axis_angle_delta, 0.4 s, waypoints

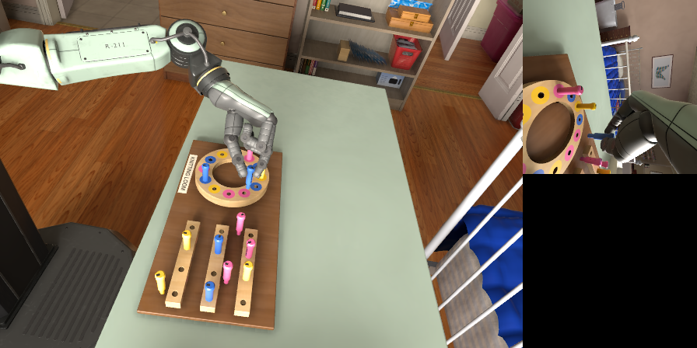R 550 31 101, 16 -70 -70, 99 13 9, 0, tips 20 43 148, 22 70 150, 8 54 76, -14 51 67. Camera 573 -467 582, 0 71 -70, 98 13 13

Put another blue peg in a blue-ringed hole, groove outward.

position: 1.6 2.8 -1.7; rotation: 0.08 -0.05 1.00 9.1; gripper: 0.1; thumb: 0.1 0.8 -0.2; index: 0.1 -0.8 -0.2; middle: 0.0 -0.1 0.0; ring: 0.0 0.0 0.0
